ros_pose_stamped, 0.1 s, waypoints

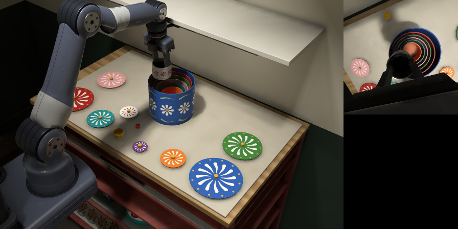R 622 12 225, 14 0 -99, -4 -100 0, 46. Base. Camera -368 -825 1038, 60 48 -64, 62 -78 0
pose: {position: {x: 0.6224, y: 0.0120, z: 0.2252}, orientation: {x: -0.997, y: 0.022, z: -0.072, w: 0.000}}
gripper: {position: 0.0458}
base: {forward: 0.0000, left: 0.0000, turn_left: 0.000}

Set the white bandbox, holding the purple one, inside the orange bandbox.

pose: {position: {x: 0.6245, y: -0.0300, z: 0.1863}, orientation: {x: -0.997, y: 0.007, z: -0.072, w: -0.001}}
gripper: {position: 0.0480}
base: {forward: 0.0000, left: -0.0003, turn_left: 0.000}
